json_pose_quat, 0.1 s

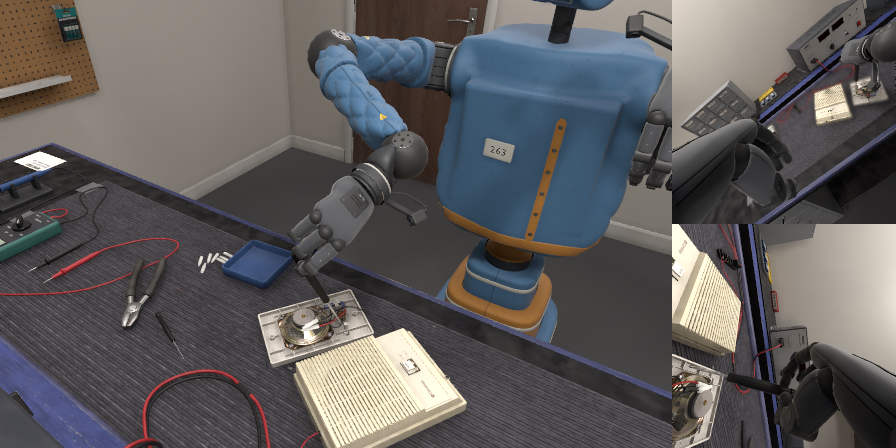R 711 -168 148, 43 -61 -67, 90 34 27, 0, tips 17 38 107, 25 60 109, 6 45 63, -14 43 56. L 438 201 280, 0 0 -100, -100 0 0, 22, tips 17 -27 124, 25 -66 125, 6 -66 125, -14 -67 121. Camera 1105 159 548, -69 -46 -55, -55 83 0
{"right": {"position": [0.711, -0.168, 0.148], "rotation": [0.390, 0.562, 0.720, -0.118], "gripper": 0.000, "thumb": [0.017, 0.038, 0.107], "index": [0.025, 0.060, 0.109], "middle": [0.006, 0.045, 0.063], "ring": [-0.014, 0.043, 0.056]}, "left": {"position": [0.438, 0.201, 0.280], "rotation": [0.000, 0.708, -0.706, 0.002], "gripper": 0.022, "thumb": [0.017, -0.027, 0.124], "index": [0.025, -0.066, 0.125], "middle": [0.006, -0.066, 0.125], "ring": [-0.014, -0.067, 0.121]}}

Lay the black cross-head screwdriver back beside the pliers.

{"right": {"position": [0.708, -0.187, 0.161], "rotation": [0.367, 0.602, 0.701, -0.104], "thumb": [0.018, 0.043, 0.105], "index": [0.024, 0.054, 0.106]}, "left": {"position": [0.438, 0.202, 0.280], "ring": [-0.015, -0.067, 0.121]}}
